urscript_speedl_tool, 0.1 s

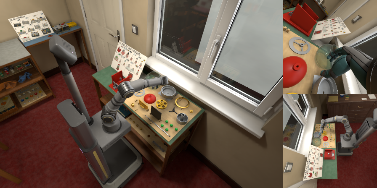R 124 959 985, 3 99 17, -30 -15 94, 41, tips 13 13 105, 20 66 105, 5 66 106. Base. Camera 1920, 0 74 68, 100 0 0

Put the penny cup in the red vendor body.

speedl(in_tool([-0.106, -0.085, 0.012, 0.06, -0.07, 1.06]), a=5)
rq_move(125)
set_thumb([0.000, 0.000, 0.000])
set_index([0.000, 0.000, 0.000])
set_middle([0.000, 0.000, 0.000])
set_base([0.000, 0.000, 0.00])
